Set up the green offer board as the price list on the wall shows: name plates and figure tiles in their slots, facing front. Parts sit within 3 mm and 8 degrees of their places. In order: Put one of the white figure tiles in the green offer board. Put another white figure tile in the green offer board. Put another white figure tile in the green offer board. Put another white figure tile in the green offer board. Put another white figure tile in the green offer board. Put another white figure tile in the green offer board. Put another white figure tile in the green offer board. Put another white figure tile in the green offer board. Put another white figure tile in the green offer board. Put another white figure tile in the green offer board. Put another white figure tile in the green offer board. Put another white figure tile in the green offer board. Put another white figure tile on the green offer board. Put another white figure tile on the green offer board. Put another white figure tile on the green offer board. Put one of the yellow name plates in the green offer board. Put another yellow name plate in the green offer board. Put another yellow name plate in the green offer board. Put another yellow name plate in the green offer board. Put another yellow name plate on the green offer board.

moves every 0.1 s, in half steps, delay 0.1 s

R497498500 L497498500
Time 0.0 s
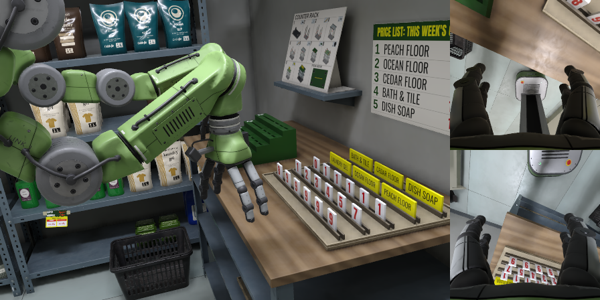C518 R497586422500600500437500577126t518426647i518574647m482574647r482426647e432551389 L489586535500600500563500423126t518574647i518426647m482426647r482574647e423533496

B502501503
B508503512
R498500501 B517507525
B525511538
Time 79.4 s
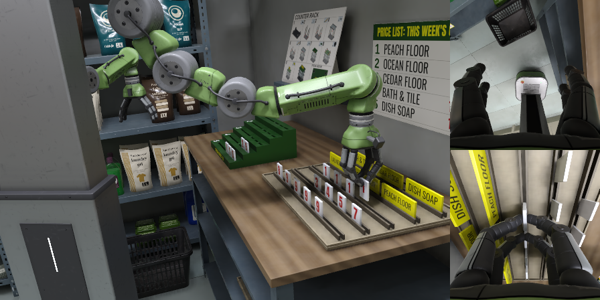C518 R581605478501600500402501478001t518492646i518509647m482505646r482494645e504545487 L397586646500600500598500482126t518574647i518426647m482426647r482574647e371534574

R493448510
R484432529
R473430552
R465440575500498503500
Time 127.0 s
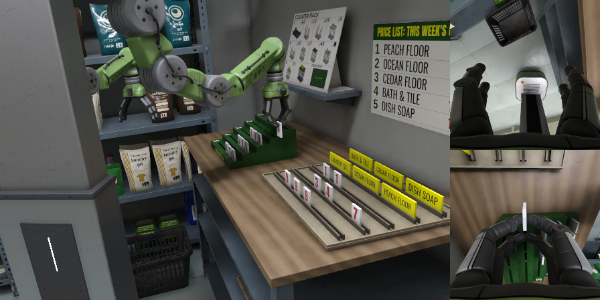C518 R538587585500600498403499474001t519491646i518508646m482505646r482494645e485544534 L397586646500600500598500482126t518574647i518426647m482426647r482574647e371535574

R479496570
R487502547
R492504520
hold
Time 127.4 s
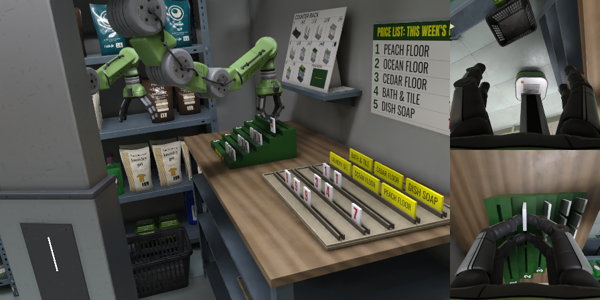C518 R536588597500600498403499474001t519491646i518508646m482505646r482494645e486542541 L397586646500600500598500482126t518574647i518426647m482426647r482574647e371535574

R498500497
hold
R498498497502500499500
hold
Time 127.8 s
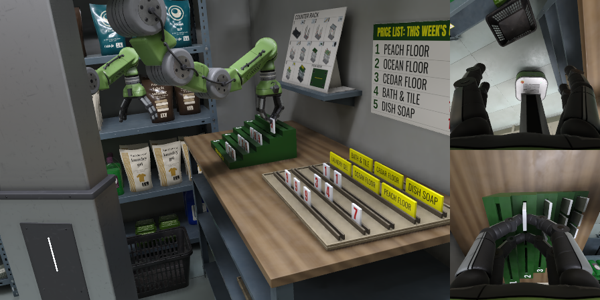C518 R536588596500600499403500474001t519491646i518508646m482505646r482494645e485542540 L397586646500600500598500482126t518574647i518426647m482426647r482574647e371535574

hold
hold
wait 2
R496494498
hold
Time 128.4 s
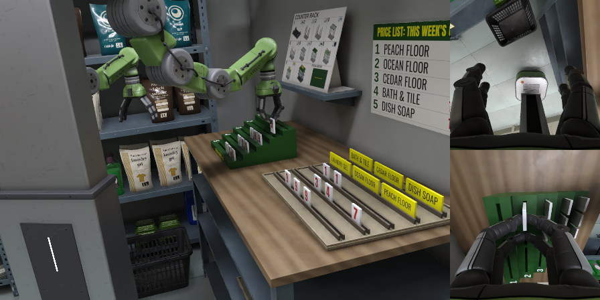C518 R536588596501600499403500474001t519491646i518508646m482505646r482494645e485542540 L397586646500600500598500482126t518574647i518426647m482426647r482574647e371535574

hold
hold
R499500498
R499504498
R497508500
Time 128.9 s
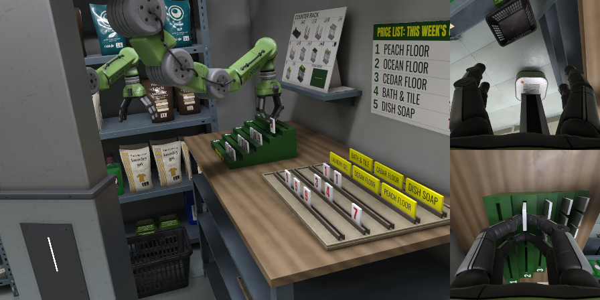C518 R536589597501600499403500474001t519491646i518508646m482505646r482494645e485542540 L397586646500600500598500482126t518574647i518426647m482426647r482574647e371535574

R496510498
R496510498
R496508498
R497508500
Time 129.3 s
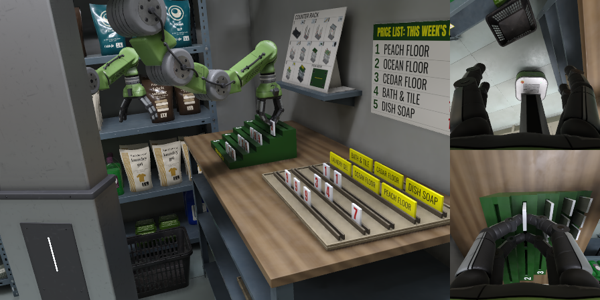C518 R535591597501600499403500474001t519491646i518508646m482505646r482494645e485543540 L397586646500600500598500482126t518574647i518426647m482426647r482574647e371535574

R498510497
R498510497
R498508497
R498508497
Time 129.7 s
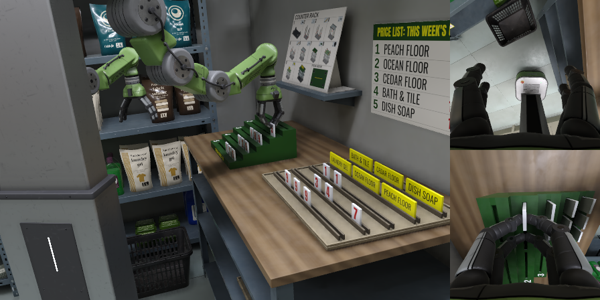C518 R536594597501600499403500474001t519491646i518508646m482505646r482494645e485544540 L397586646500600500598500482126t518574647i518426647m482426647r482574647e371535574

R496510498
R496508498
hold
hold
